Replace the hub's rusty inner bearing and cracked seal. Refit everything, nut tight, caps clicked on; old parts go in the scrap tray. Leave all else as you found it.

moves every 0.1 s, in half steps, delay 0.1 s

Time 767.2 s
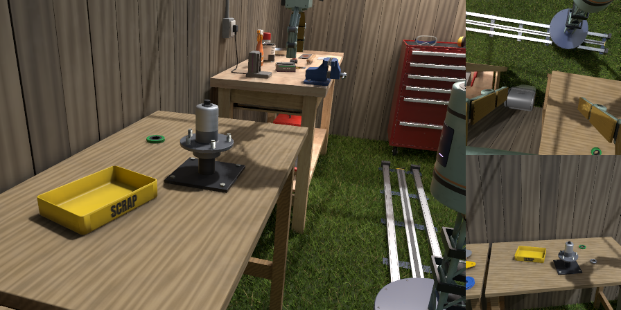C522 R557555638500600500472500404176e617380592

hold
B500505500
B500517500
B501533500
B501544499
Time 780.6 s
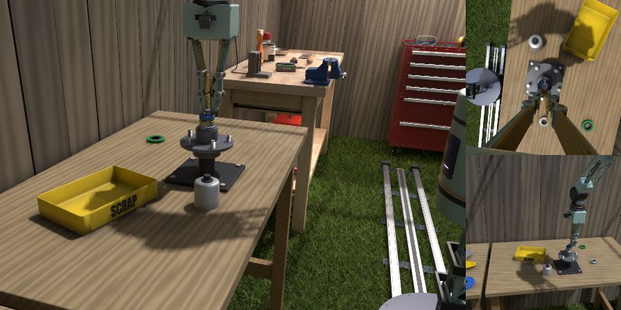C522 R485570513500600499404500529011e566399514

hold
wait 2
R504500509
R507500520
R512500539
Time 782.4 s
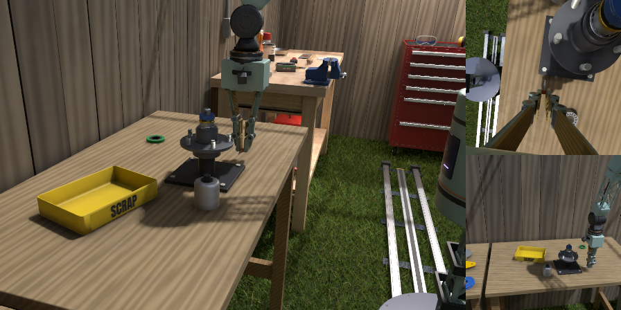C522 R508605535500600500404501529010e554414530

R500522500
hold
hold
R500502500500500500516
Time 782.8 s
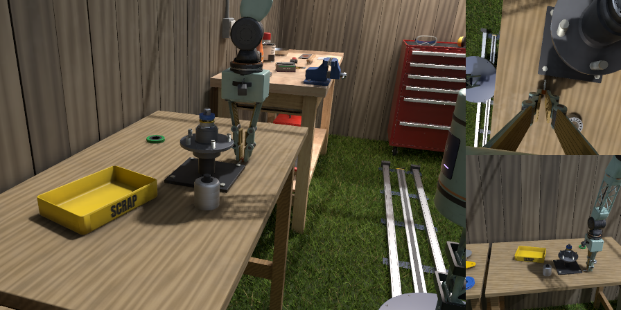C522 R509612535500600500404500529010e551418530

hold
hold
hold
hold
hold
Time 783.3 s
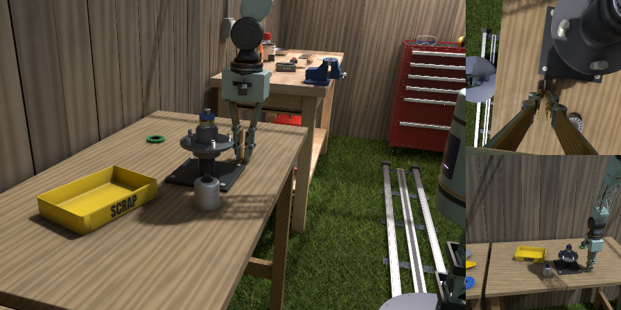C522 R509613535500600500404500529010e551418530

R500500500
hold
hold
hold
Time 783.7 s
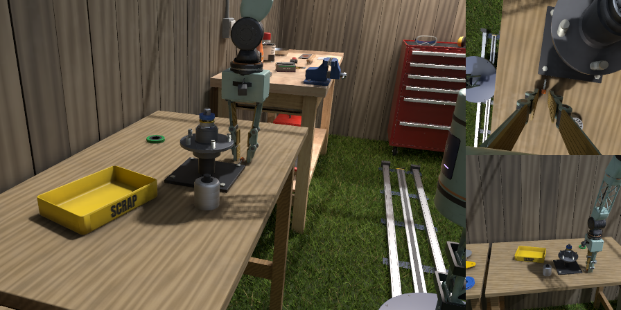C522 R509613535500600500404500529026e551418530

R500480500
R498458499500502500500
R493426491500512500500
R483408481500520500528
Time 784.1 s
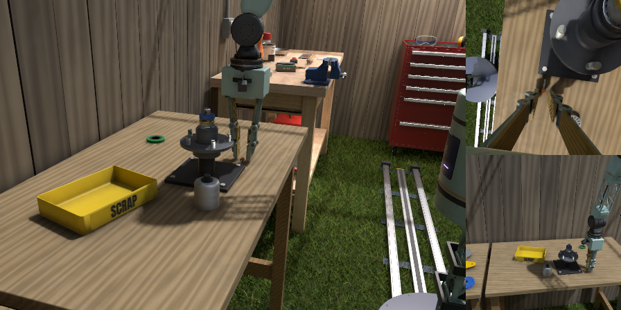C522 R509608535500600500405500530026e553415530

R471400467500524500500
R460406453499526497500
R452416444499526497500
R448418439499526497500
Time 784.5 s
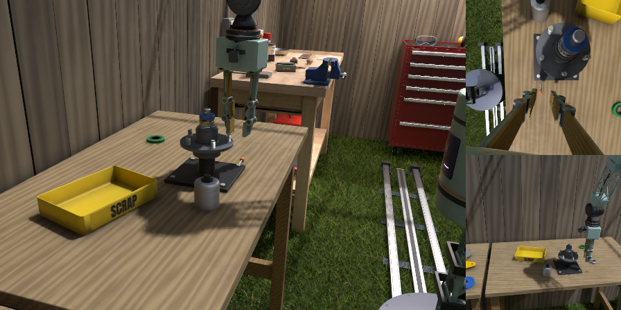C522 R504591530499600500410499543038e564402524

R449420437500526500500
R446424438500524500500
R448426439498524499500
R448434442497526501500
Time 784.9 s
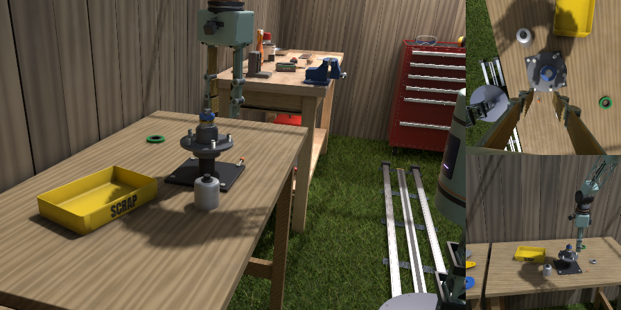C522 R494573518500600501420499560054e569397516

R459468455497526501500
R474502469497524501500
R486536485
R496548495499504502500
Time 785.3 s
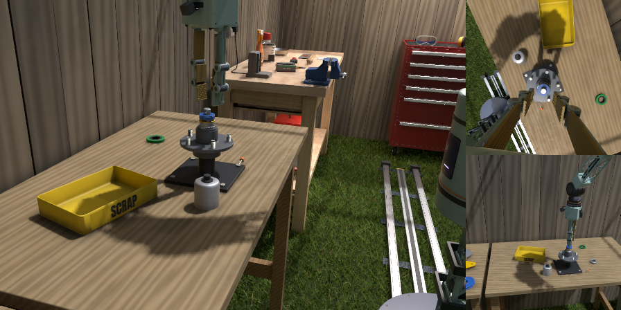C522 R484563507500600500434500575054e569397510

R498542499499500502500
R500528500
hold
R500504500
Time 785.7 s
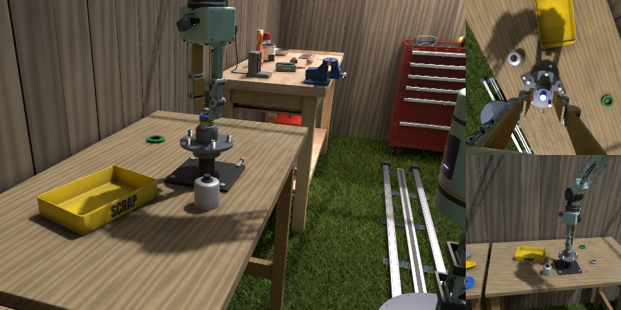C522 R483572506501600500435500576054e564402510

hold
R500500500500500500460
R500500500500500500460
R500500500500500500460
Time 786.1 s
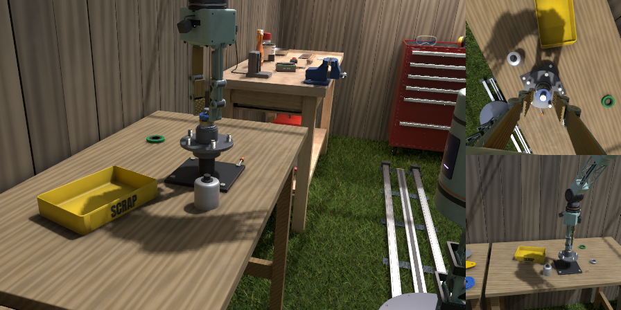C522 R483572506500600500435500576054e564402510

R500500500500500500460
R500500500500500500490
R500500500500500500490
R500500500500500500490
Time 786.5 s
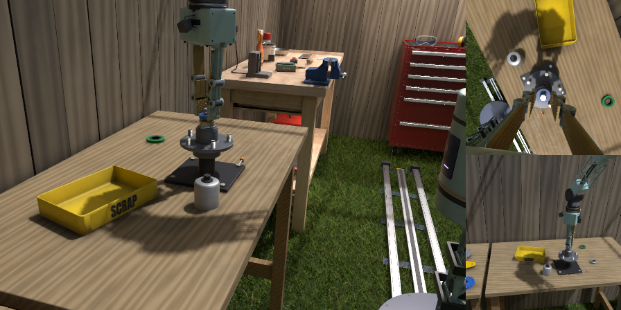C522 R483572506500600500435500576039e564402510

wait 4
R500468500
R499436502
R498424511
R494444526
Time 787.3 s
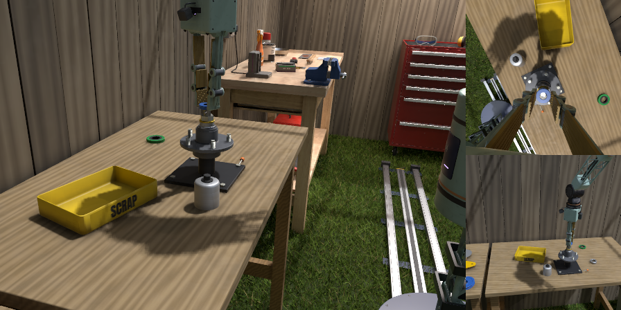C522 R483563507499600500435500576038e568398510

R488484551
R483518571
R479548583
R481560584
